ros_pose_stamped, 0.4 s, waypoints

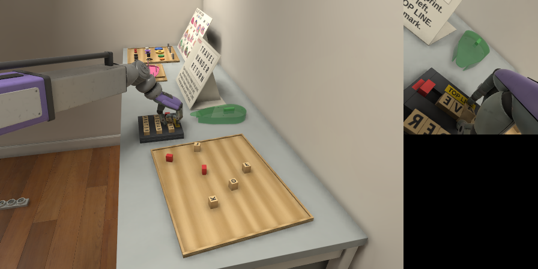R 754 358 859, -1 0 -100, 93 -36 -1, 14, tips 15 24 122, 15 69 123, 6 36 87, -9 31 78, -18 32 70. Base. Camera 329 -473 1385, 47 70 -53, 83 -55 1
pose: {position: {x: 0.7542, y: 0.3576, z: 0.8594}, orientation: {x: -0.823, y: -0.567, z: 0.005, w: 0.005}}
gripper: {position: 0.0137}
thumb: {thumb_x: 0.0153, thumb_y: 0.0240, thumb_z: 0.1219}
index: {index_x: 0.0150, index_y: 0.0695, index_z: 0.1229}
middle: {middle_x: 0.0061, middle_y: 0.0361, middle_z: 0.0866}
ring: {ring_x: -0.0086, ring_y: 0.0314, ring_z: 0.0783}
little: {little_x: -0.0183, little_y: 0.0325, little_z: 0.0701}
base: {forward: 0.0000, left: 0.0000, turn_left: 0.000}

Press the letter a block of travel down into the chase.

pose: {position: {x: 0.7542, y: 0.3576, z: 0.8593}, orientation: {x: -0.823, y: -0.568, z: 0.004, w: 0.004}}
gripper: {position: 0.0097}
thumb: {thumb_x: 0.0152, thumb_y: 0.0244, thumb_z: 0.1218}
index: {index_x: 0.0161, index_y: 0.0615, index_z: 0.1218}
middle: {middle_x: 0.0061, middle_y: 0.0361, middle_z: 0.0867}
ring: {ring_x: -0.0084, ring_y: 0.0310, ring_z: 0.0776}
little: {little_x: -0.0179, little_y: 0.0329, little_z: 0.0700}
